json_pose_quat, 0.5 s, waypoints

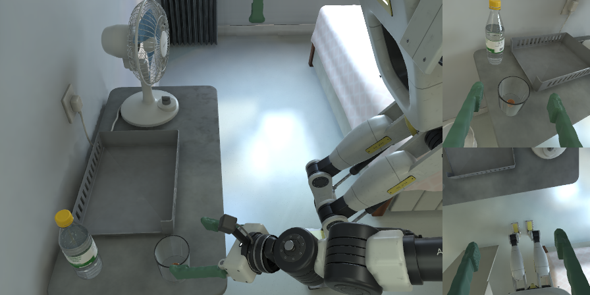R 433 24 470, 0 0 -100, 0 -100 0, 124. L 581 463 155, 73 -42 -54, -49 -87 1, 108. Camera 543 843 801, -3 -72 -69, -100 4 0
{"right": {"position": [0.433, 0.024, 0.470], "rotation": [0.000, -1.000, 0.000, -0.001], "gripper": 0.124}, "left": {"position": [0.581, 0.463, 0.155], "rotation": [0.126, 0.850, -0.221, 0.460], "gripper": 0.108}}

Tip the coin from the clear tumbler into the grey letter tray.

{"right": {"position": [0.433, 0.023, 0.470]}, "left": {"position": [0.591, 0.457, 0.138], "rotation": [0.126, 0.842, -0.225, 0.475]}}
